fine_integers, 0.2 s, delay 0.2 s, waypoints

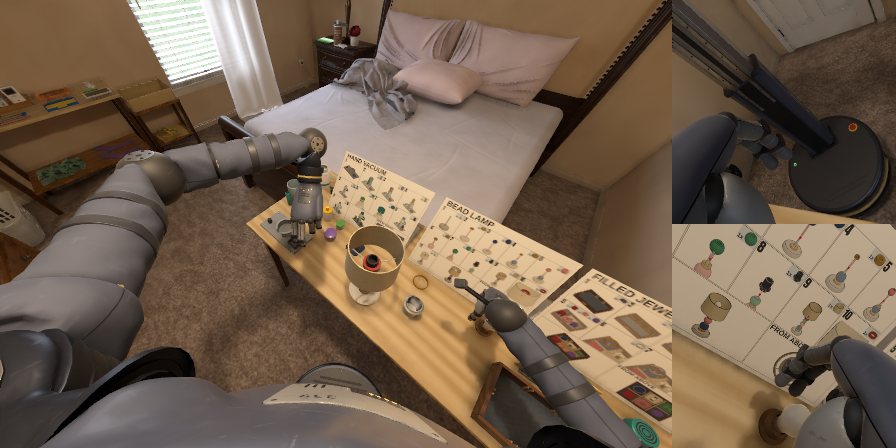R 403 -377 161, -3 -1 -100, 79 -62 -2, 59, tips 15 10 124, 24 84 125, 6 83 125, -9 40 66, -21 39 60. L 467 156 363, 0 0 -100, 100 2 0, 65, tips 15 -6 125, 23 -87 125, 6 -86 125, -10 -40 66, -21 -39 59. Base. Camera 124 11 857, 60 10 -79, 16 -99 0
40335,-37750,16067,-28204,-13720,416,5852,1516,990,12439,2358,8351,12549,609,8333,12516,-947,4014,6616,-2073,3898,5966,46726,15594,36333,-21964,-22461,59,6508,1536,-625,12450,2346,-8658,12537,614,-8608,12480,-977,-4032,6606,-2112,-3905,5938,0,0,0

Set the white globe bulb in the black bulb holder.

40198,-46208,13049,-28091,-13525,68,5828,1533,946,12438,2362,8365,12548,609,8263,12514,-958,4026,6513,-2102,3903,5891,46729,15615,36361,-21955,-22458,59,6543,1548,-627,12461,2344,-8676,12537,611,-8625,12483,-983,-4027,6560,-2087,-3895,5931,0,-2,-3
